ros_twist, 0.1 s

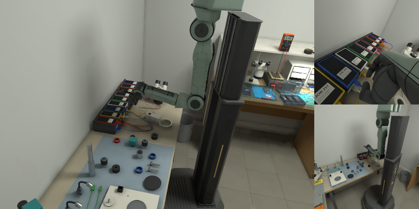R 449 -233 866, 29 -2 -96, -8 -100 0, 5, tips 23 39 129, 24 74 131, 8 52 89, -13 49 80. Base. Camera 406 1177 1745, -9 -85 -52, -100 7 6

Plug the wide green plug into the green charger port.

twist: {linear: {x: 0.106, y: 0.206, z: -0.001}, angular: {x: 0.01, y: -0.05, z: 0.47}}
gripper: {position: 0.005}
thumb: {thumb_x: 0.000, thumb_y: 0.000, thumb_z: 0.000}
index: {index_x: 0.000, index_y: 0.000, index_z: 0.000}
middle: {middle_x: 0.000, middle_y: 0.000, middle_z: 0.000}
ring: {ring_x: 0.000, ring_y: 0.000, ring_z: 0.000}
cmd_vel: {linear: {x: 0.000, y: 0.000}, angular: {z: 0.00}}
